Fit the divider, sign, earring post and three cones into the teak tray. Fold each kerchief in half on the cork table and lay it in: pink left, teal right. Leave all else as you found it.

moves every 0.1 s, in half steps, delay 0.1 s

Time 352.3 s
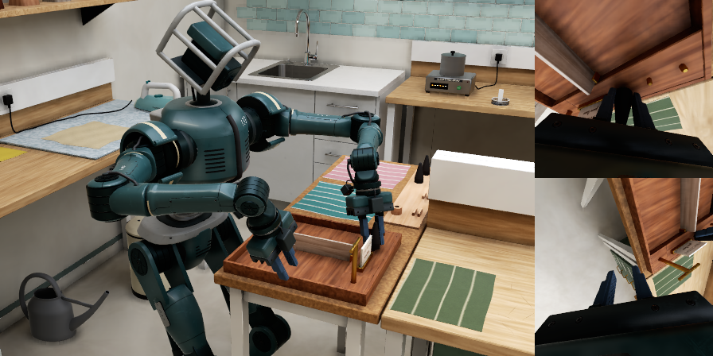C521 R513661534535590527551458575029e421619536 L569678595512594468594499534029e574628687

L500512500
L500510500
hold
hold
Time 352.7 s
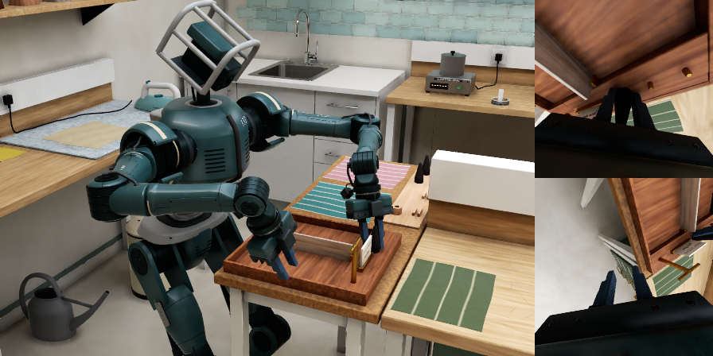C521 R513661534535590527551458575029e421619536 L569680595512594468594500534029e574629687

L500504500500500500510
L500504500500500500508
hold
hold
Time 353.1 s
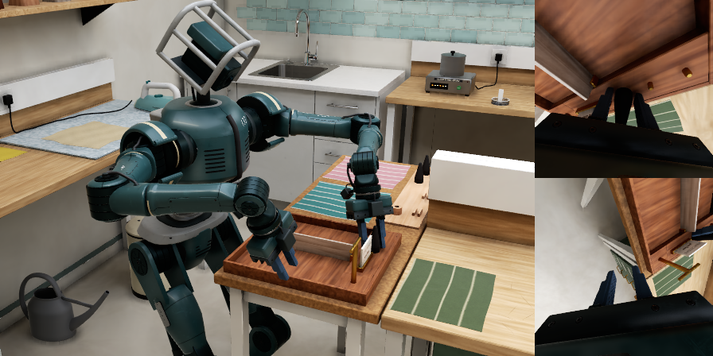C521 R513661534535590527551458575029e421619536 L569680595512594468594500534037e574629687

L500498500
L500488500
L500466500
L500442500
L500426508500498500500
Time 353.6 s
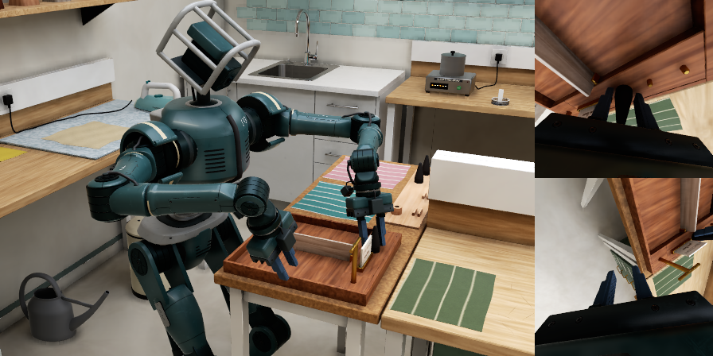C521 R513661534535590527551458575029e421619536 L569675595512594468594500534037e574626687

L503424523500494500500
L508438547500488500503
L512460573500482500500
L519480593500476500500
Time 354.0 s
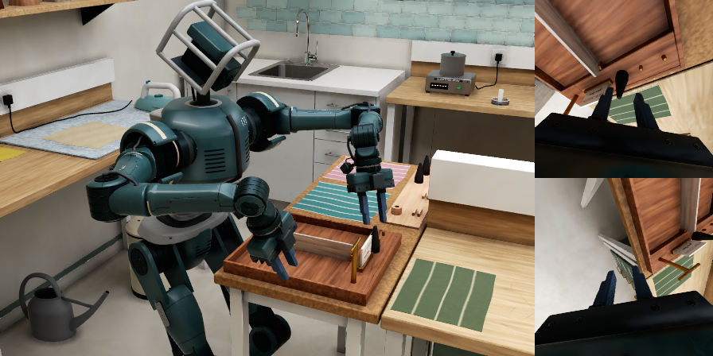C521 R513661534535590527551458575029e421619536 L570661603514594468592499540040e575620695

L524492600500474500500
L529496605502474500500
L531498606502472500500e487498600
L533500604502472500503e480498594
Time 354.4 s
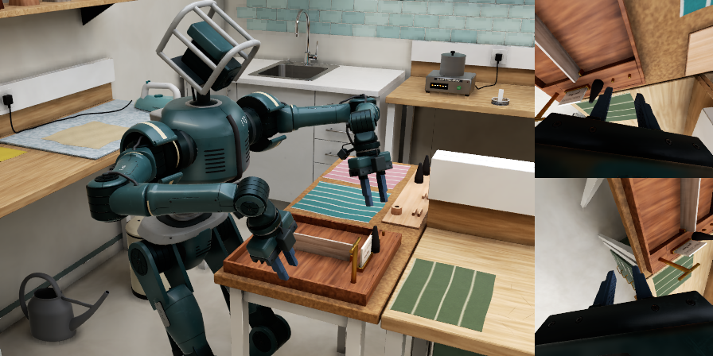C521 R513661534535590527551458575029e421619536 L575659625520594472582499557040e574620716

L534502602500472500500
L536502601500472502500
L539500604502472500500
L541504604502472500500
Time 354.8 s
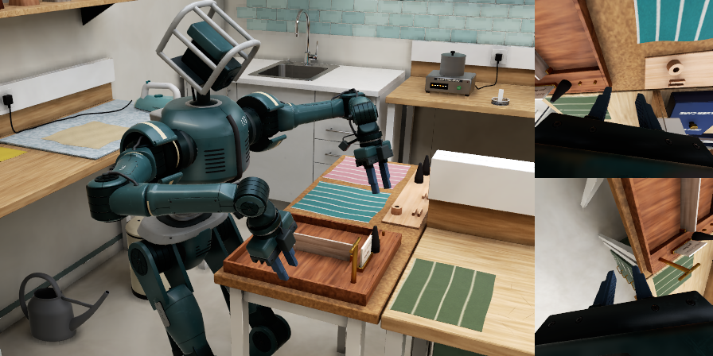C521 R513661534535590527551458575029e421619536 L583659647525594476568500573043e567622736

L542504600500472500500
L544504601500472500504
L547504599502472500500
L549506598502472500504
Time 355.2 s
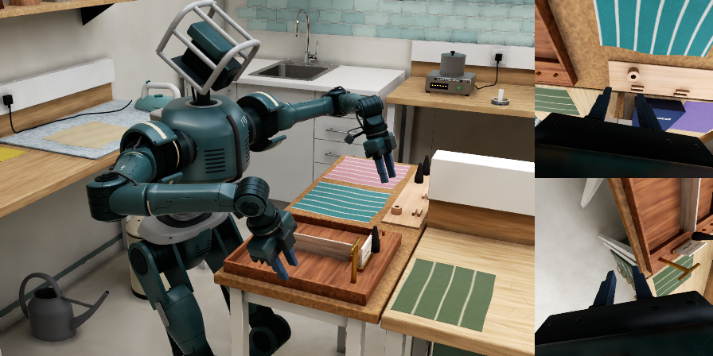C521 R513661534535590527551458575029e421619536 L592660669530594482552500586047e557624751

L551506598500470500500
L551506598500470500500
L551506596500472500500
L554508595502472499500
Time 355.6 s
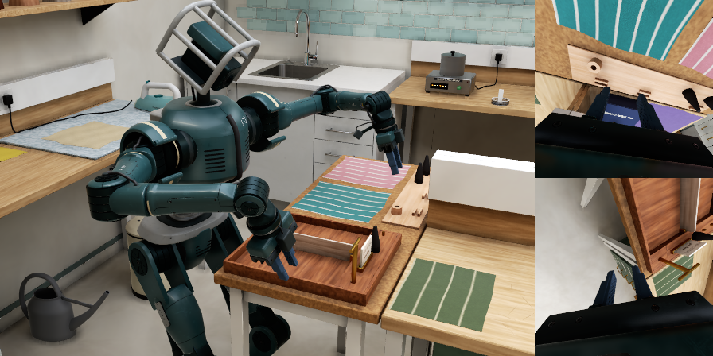C521 R513661534535590527551458575029e421619536 L603661691532594489532501595047e547625761

L556510593502472499500
L559510592500472500500e484506515
L561512592500472500500e489506510
L560512586500474500500e497502503
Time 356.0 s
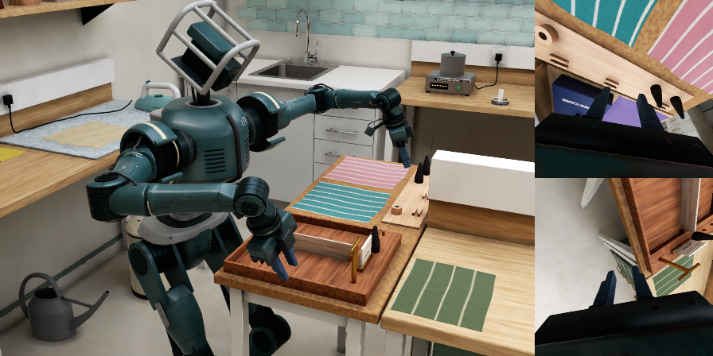C521 R513661534535590527551458575029e421620536 L616663711534594496511500599047e543625764

L559512580500476498500e505500497
L553510564502478499500
L539508544502484500500
L521504523500492500500
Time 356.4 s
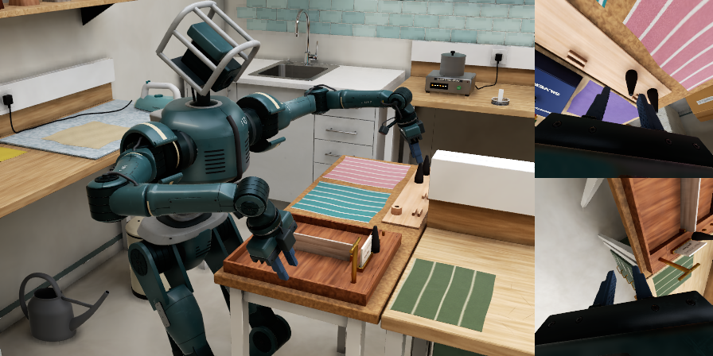C521 R513661534535590527551458575029e421620536 L628666727534594502494500600047e545625762

L508502508
hold
hold
hold
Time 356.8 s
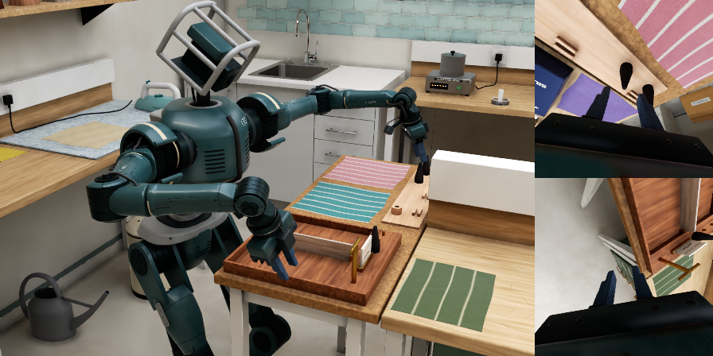C521 R513661534535590527551458575029e421620536 L630666729534594503492500600047e546625762

L500512500
L498530500
L498552500
L498568501
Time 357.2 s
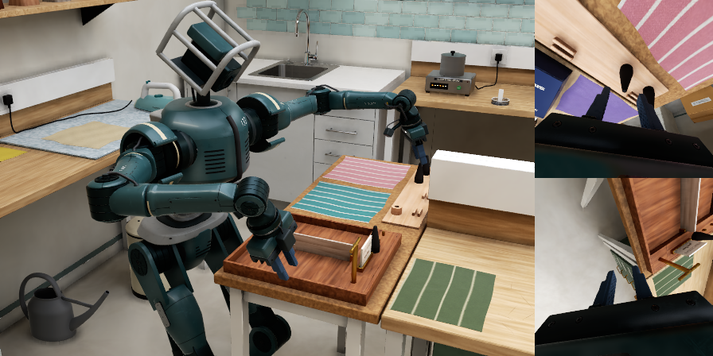C521 R513661534535590527551458575029e421620536 L629671728534594503492500600047e545625763

L498570501
L498560501
L498540500
L500520500
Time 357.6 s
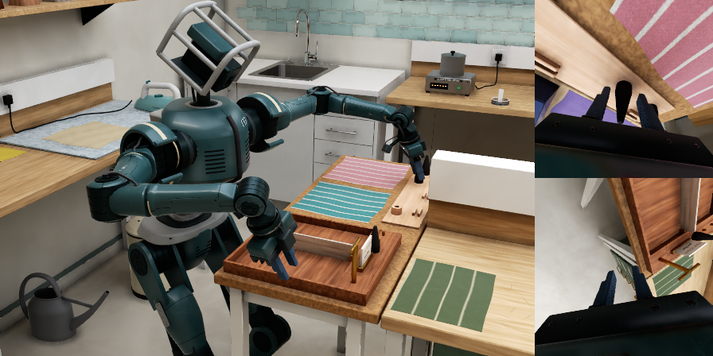C521 R513661534535590527551458575029e421620536 L629685729534594503492500600047e545625763

L500506500
L500502500
L500500500500500500460
L500500500500500500460
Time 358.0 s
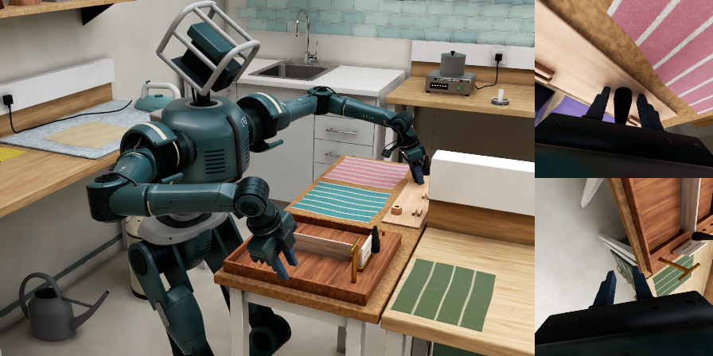C521 R513661534535590527551458575029e421620536 L629686729534594503492500600047e545626763

L500500500500500500460
L500500500500500500464
hold
hold
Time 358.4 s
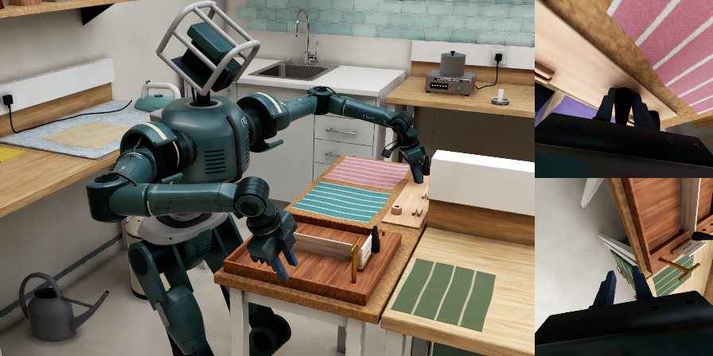C521 R513661534535590527551458575029e421620536 L629686729534594503492500600029e545626763

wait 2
L500490498
L497480493500502500500
L489466475500508500500
L480456454500514500500
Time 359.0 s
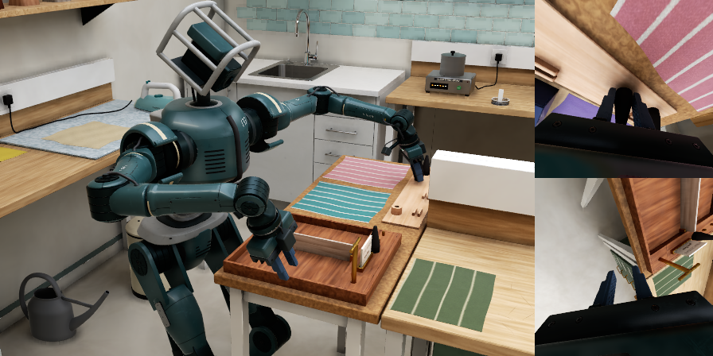C521 R513661534535590527551458575029e421620536 L628682726534594502494500600029e545625763

L471456432500520500500
L462462415500526500500
L459464404500530500500
L457468402500530500500
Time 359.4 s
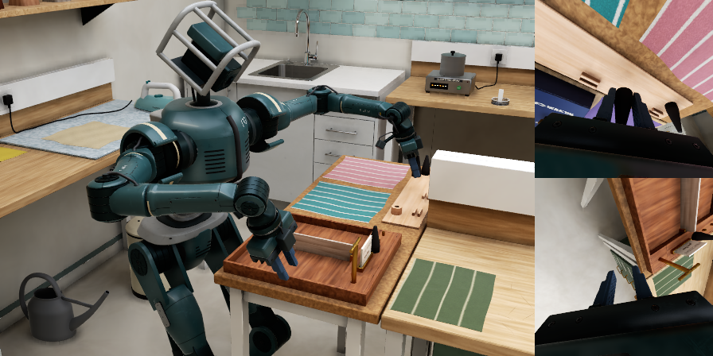C521 R513661534535590527551458575029e421620536 L621673709534594496512500599029e546625762

L456470399500530502500
L457472402500530502500
L458474400500530500500
L456476399500530500500e535494463
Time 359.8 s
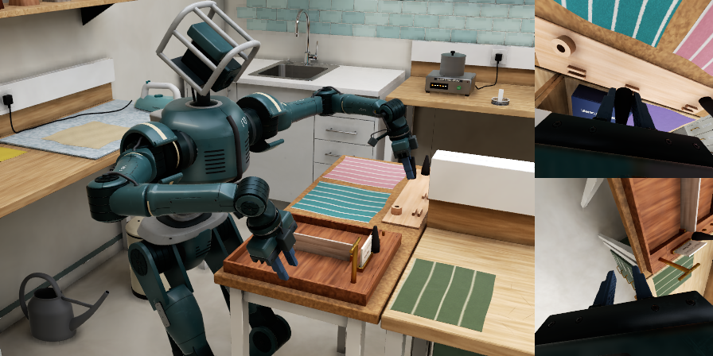C521 R513661534535590526551458575029e421620536 L611667687532594489535499594029e553626756

Re500494502 L455480401498530501500e536488459
L456480399498530501500e536490453
L456482399500530500500e539490447
L454482399500532500500
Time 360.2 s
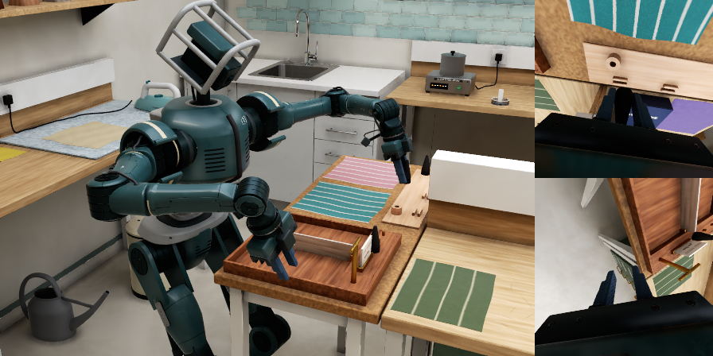C521 R513661534535590527551458575029e421619536 L601663666529594481555500584029e561623746

L453484401500532500500
L453488401500530502500
L454488399498530501500
L456490399498530500500
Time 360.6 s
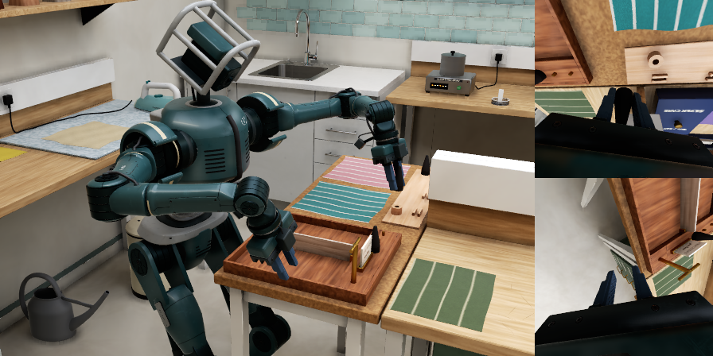C521 R513661534535590527551458575029e421619536 L591659644523594475573500569029e569621731

L454492399500532500500
L454494399500532500500
L452498398498532500500e516488413
L453502403498530500500
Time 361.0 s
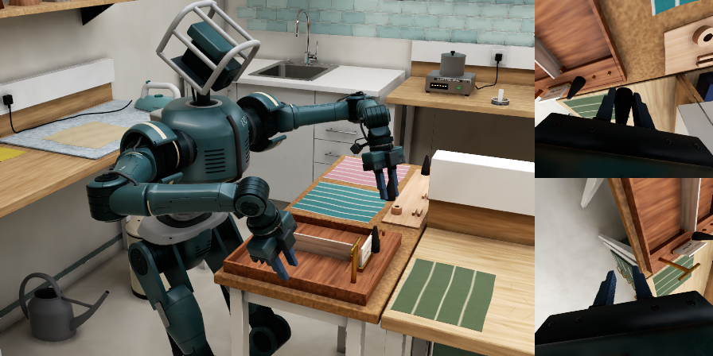C521 R513661534535590526551458575029e421619536 L581658622517594471587500549029e574619712

L460512415498526500500
L467526431500522500500
L479542456500514500500
L490550479498506500500
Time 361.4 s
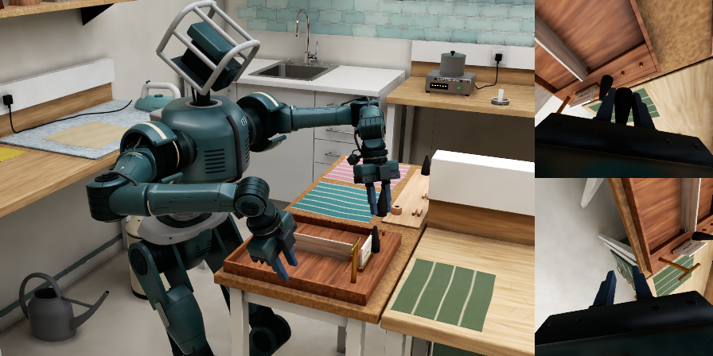C521 R513661534535590527551458575029e421619536 L574664607512594469594500535029e575621698

L497544493
L500530500
L500514502
hold
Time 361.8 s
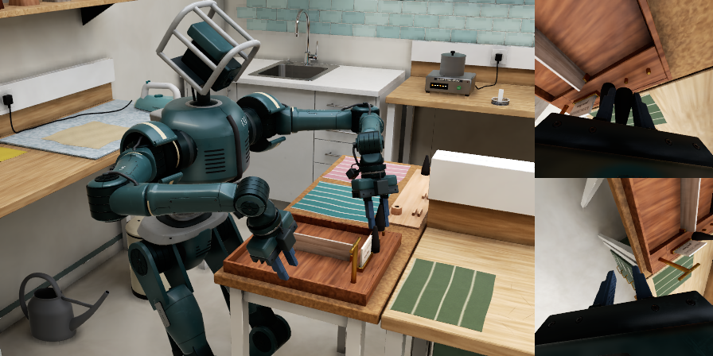C521 R513661534535590527551458575029e421619536 L573671606512594468594500534029e575624698

L500500500
hold
L500502500
L502514500502502500500
L502526499
L502528499
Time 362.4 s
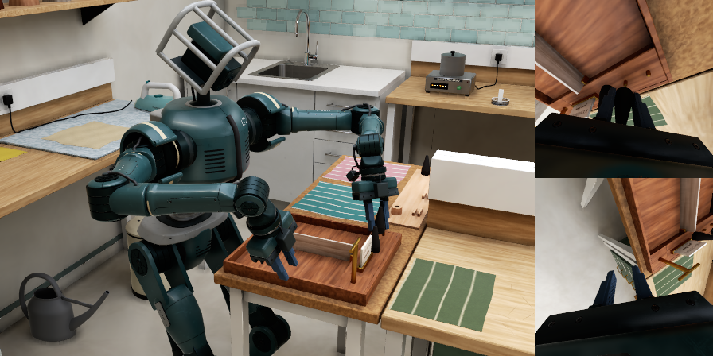C521 R513661534535590527551458575029e421619536 L574673606511594468594500533029e575625698

L500522500
L500516502
L500514500
L500514500
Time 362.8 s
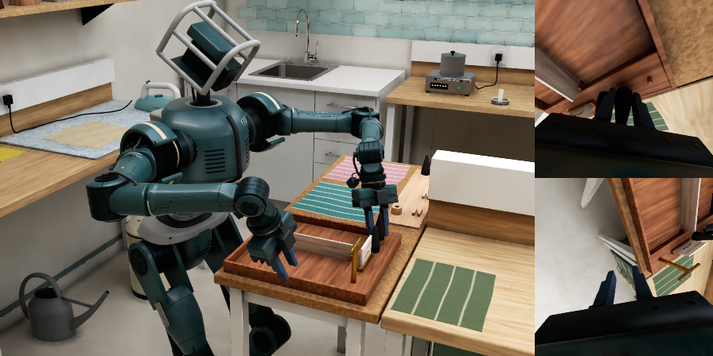C521 R513661534535590527551458575029e421619536 L574677606511594468594500533029e575627698

L500514500
L500512500
L500510500
L500506500
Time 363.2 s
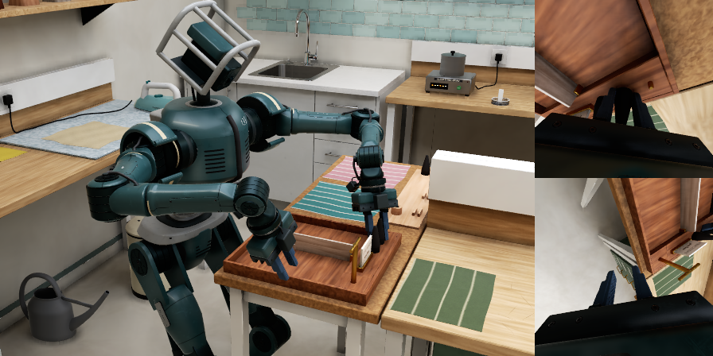C521 R513661534535590527551458575029e421619536 L574680606511594468594500534029e575628698

hold
hold
L500504500500500500510
L500504500500500500508
L500502500
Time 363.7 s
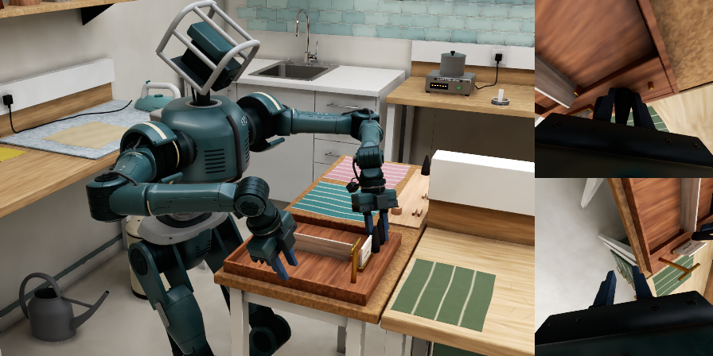C521 R513661534535590527551458575029e421619536 L574680606512594468594499534037e575628698

hold
L500498500
L500488500
L500466500
L500442500
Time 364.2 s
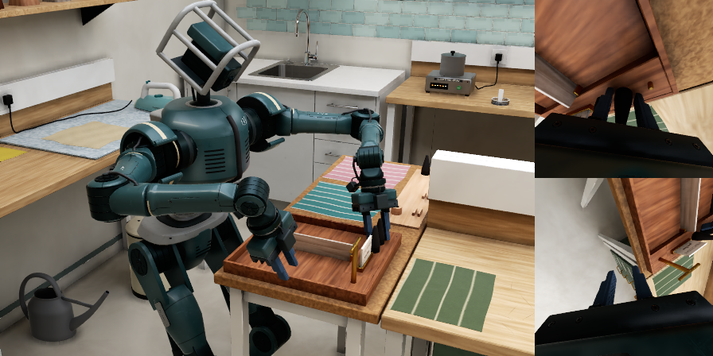C521 R513661534535590527551458575029e421619536 L574678606512594468594500533037e575627698

L500426508502498500500
L503420521502494500500
L508434545500488500500
L514454571500482500500
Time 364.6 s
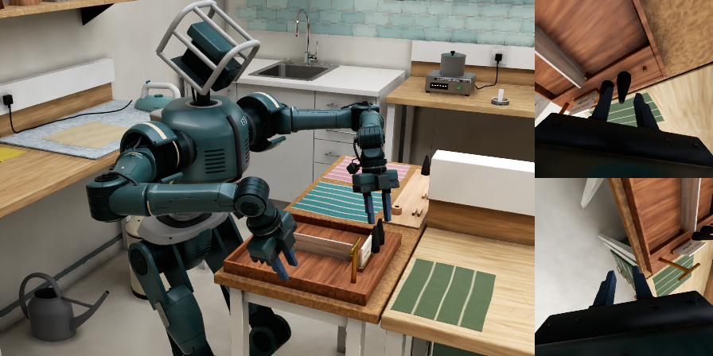C521 R513661534535590527551458575029e421619536 L574663609512594469593500536037e575621702

L518474590500478500503e493486585
L524482598500476500500
L530490601500476500500
L532492602500476500500
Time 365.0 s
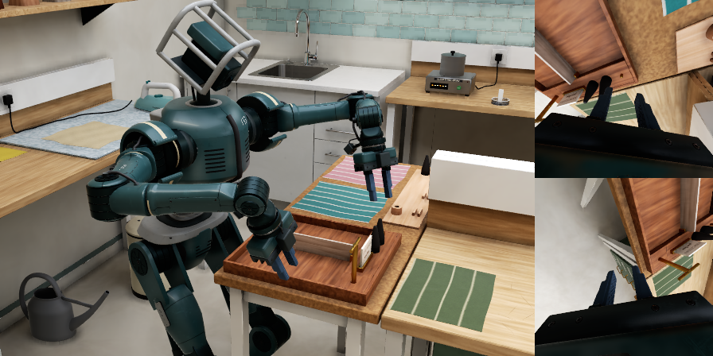C521 R513661534535590527551458575029e421619536 L579657629518594471586500551040e572619721

L534494602502474500500
L536496603502474500500
L537498603500474500504
L537498603500474500500
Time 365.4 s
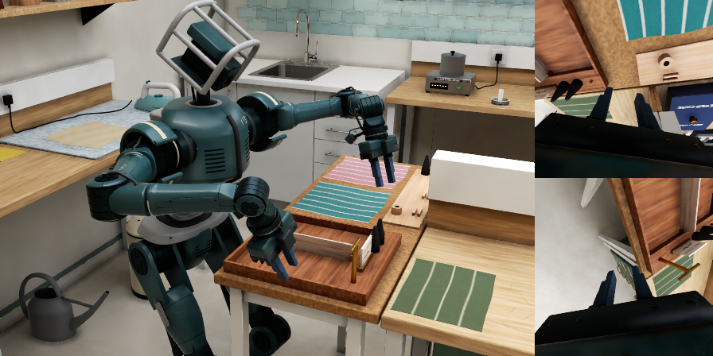C521 R513661534535590527551458575029e421619536 L586656651523594475574500567040e565621740

L540498600502474500500
L543500598502474500500
L545502599500474500500
L544504601500474500500
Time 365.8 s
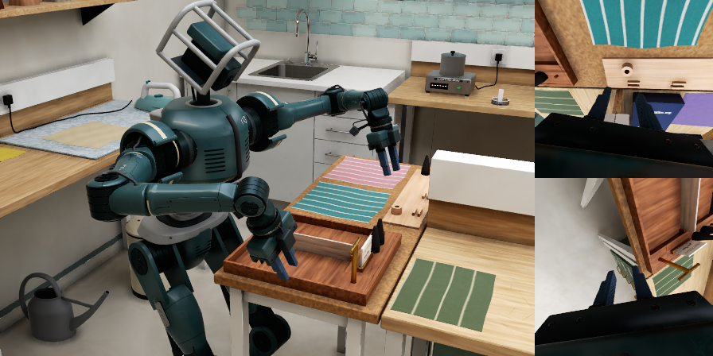C521 R513661534535590527551458575029e421619536 L595656673527594480560500580044e554624754

L546504601500472500503
L547506597502474500500
L550506596502474500500
L552508594500474498500e472508524
